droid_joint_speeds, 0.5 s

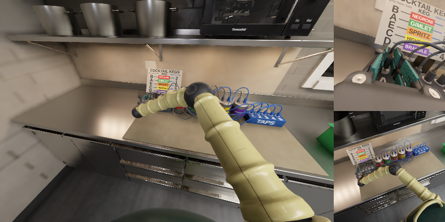R joints 103 -14 48 69 23 75 127, 970 282 119, 100 -7 -1, -7 -100 -2, 18. Torso joints 660. Base. Camera 137 11 603, 80 10 -60, 13 -99 0

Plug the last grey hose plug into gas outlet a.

[-0.06, -0.02, -0.03, -0.04, -0.03, 0.00, 0.02, 1.00, 0.000, 0.000, 0.000, 0.000]
